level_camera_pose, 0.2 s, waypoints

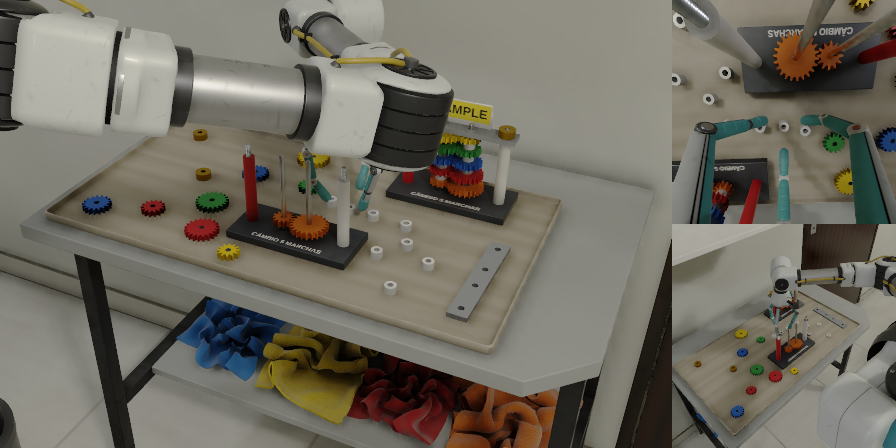R 24 697 1136, 0 100 0, -54 0 84, 57, tips 0 -34 199, 31 18 199, -31 18 199. Base. Camera 739, 0 55 83, 100 0 0
R506674534500600500446500584057t500500500i500500500m500500500 B500500500

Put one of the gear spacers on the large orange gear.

R506679534500600500446500584037t500512500i490494500m510495500
